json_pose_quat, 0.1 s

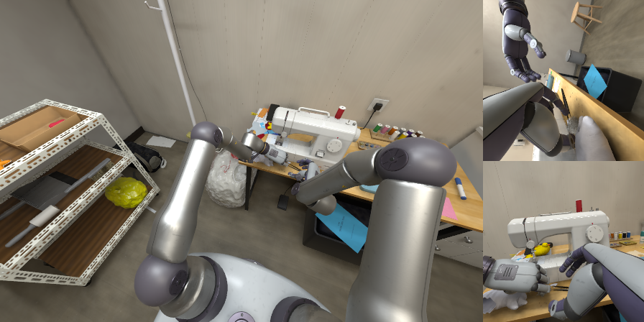R 567 -66 831, 47 55 -69, 86 -44 25, 57, tips 17 15 137, 26 88 138, 5 89 138, -15 90 134. L 664 3 749, 57 -29 -77, 31 94 -13, 16, tips 17 -24 137, 25 -78 138, 6 -36 98, -11 -31 89. Camera 43 25 1440, 61 21 -77, 33 -94 0
{"right": {"position": [0.567, -0.066, 0.831], "rotation": [0.100, -0.757, -0.520, -0.382], "gripper": 0.057, "thumb": [0.017, 0.015, 0.137], "index": [0.026, 0.088, 0.138], "middle": [0.005, 0.089, 0.138], "ring": [-0.015, 0.090, 0.134]}, "left": {"position": [0.664, 0.003, 0.749], "rotation": [0.319, 0.126, 0.932, -0.113], "gripper": 0.016, "thumb": [0.017, -0.024, 0.137], "index": [0.025, -0.078, 0.138], "middle": [0.006, -0.036, 0.098], "ring": [-0.011, -0.031, 0.089]}}

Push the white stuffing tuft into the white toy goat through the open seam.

{"right": {"index": [0.026, 0.089, 0.138], "middle": [0.005, 0.088, 0.138], "ring": [-0.016, 0.090, 0.134]}, "left": {"position": [0.667, 0.002, 0.737], "rotation": [0.320, 0.126, 0.932, -0.113], "gripper": 0.017, "middle": [0.005, -0.036, 0.099]}}
